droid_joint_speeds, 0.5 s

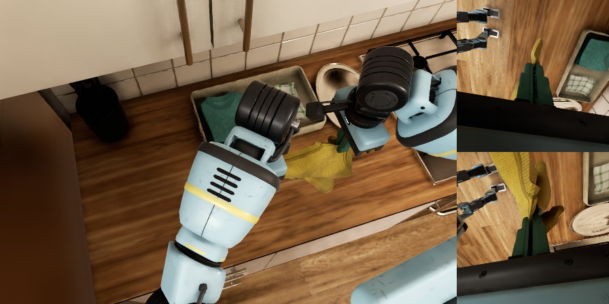R joints 142 -4 -91 46 118 -112 -35, 492 12 1322, 0 0 -100, 100 -1 0, 3. L joints 151 27 -107 72 -54 107 -46, 488 190 1322, -1 0 -100, 100 0 -1, 2. Torso joints 477. Base. Camera 265 317 1944, 40 -13 -91, -29 -96 1

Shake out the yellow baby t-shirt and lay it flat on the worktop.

[-0.09, 0.29, -0.01, 0.83, 0.06, 0.31, 0.46, 1.00, -0.02, 0.27, -0.01, 0.67, -0.02, -0.27, 0.32, 1.00, 0.001, 0.000, 0.000, 0.000]
